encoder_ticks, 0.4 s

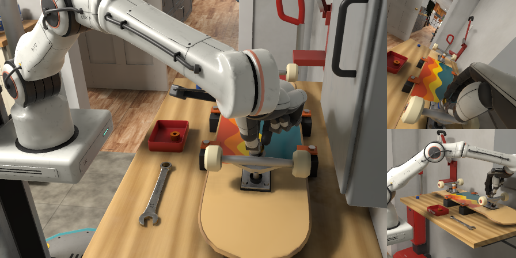R joints 35 45 57 5 124 -153, 643 -199 141, 2 27 -96, 26 93 26, 10, tips 21 50 176, 33 80 177, 9 83 178, -14 58 88, -31 57 80. Torso joints 492. Base. Camera 647 -902 573, -16 85 -50, 99 16 -4
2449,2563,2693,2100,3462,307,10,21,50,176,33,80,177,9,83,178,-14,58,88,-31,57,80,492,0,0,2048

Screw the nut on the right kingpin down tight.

2464,2453,2870,2259,3214,547,0,22,64,173,32,75,176,8,75,175,-14,58,87,-30,57,78,492,0,0,2048
